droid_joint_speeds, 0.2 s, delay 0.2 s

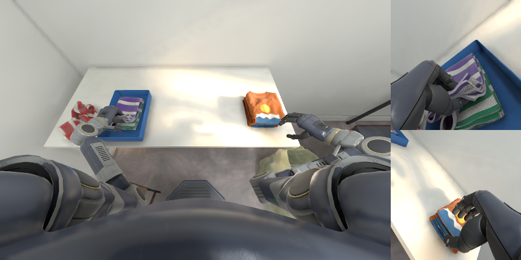R joints 47 17 22 106 60 -115 -67, 359 -388 177, 32 19 -93, 81 46 37, 44, tips 15 17 125, 21 76 125, 4 76 126, -13 77 122, -28 79 109. L joints 59 7 -20 96 40 -59 -45, 487 397 77, 35 0 -94, -94 -1 -35, 6, tips 14 -31 126, 19 -52 126, 3 -52 126, -13 -48 122, -28 -49 110. Torso joints 624. Base. Head 0 62. Camera 97 0 666, 47 0 -88, 0 -100 0

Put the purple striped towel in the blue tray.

[0.00, 0.00, 0.00, 0.00, 0.00, 0.00, 0.00, 0.54, 0.000, 0.000, 0.000, 0.000, 0.000, 0.000, 0.000, 0.000, 0.000, 0.000, 0.000, 0.000, 0.000, 0.000, 0.000, 0.02, -0.07, 0.02, -0.01, 0.07, 0.05, -0.11, 1.00, 0.000, 0.000, 0.000, 0.000, 0.000, 0.000, 0.000, 0.000, 0.000, 0.000, 0.000, 0.000, 0.000, 0.000, 0.000, 0.000, 0.000, 0.000, 0.00, 0.00, 0.00]
